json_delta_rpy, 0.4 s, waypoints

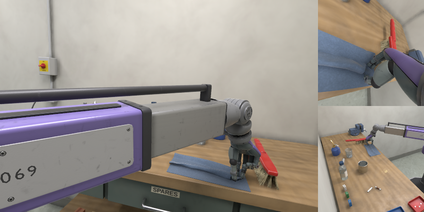R 602 -486 22, -20 1 -98, 81 -56 -17, 28, tips 15 26 122, 24 69 123, 7 69 123, -9 31 78, -18 32 70. Camera 70 -331 310, 96 22 -16, 23 -97 7

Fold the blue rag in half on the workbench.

{"arm": {"position": {"x": -8.0, "y": 5.5, "z": 0.3}, "grip": 0.31, "thumb": {"thumb_x": -0.1, "thumb_y": 0.1, "thumb_z": 0.0}, "index": {"index_x": 0.0, "index_y": -0.1, "index_z": 0.0}, "middle": {"middle_x": 0.0, "middle_y": -0.6, "middle_z": 0.4}, "ring": {"ring_x": 0.0, "ring_y": 0.0, "ring_z": -0.5}, "little": {"little_x": 0.3, "little_y": 0.2, "little_z": 0.3}}}
